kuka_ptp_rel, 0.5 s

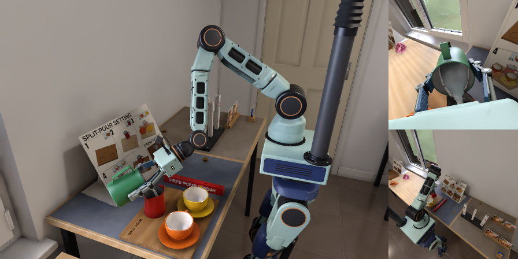R joints -2 52 34 129 -2 -54 -32, 506 359 151, 66 59 -47, 68 -73 4, 87. Torso joints 439. Base. Camera 52 1048 734, 29 -86 -42, -95 -32 1

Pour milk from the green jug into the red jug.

PTP_REL {A1 0.79, A2 1.85, A3 -0.24, A4 0.71, A5 -3.53, A6 -4.41, A7 0.48}
GRIP(69.9)
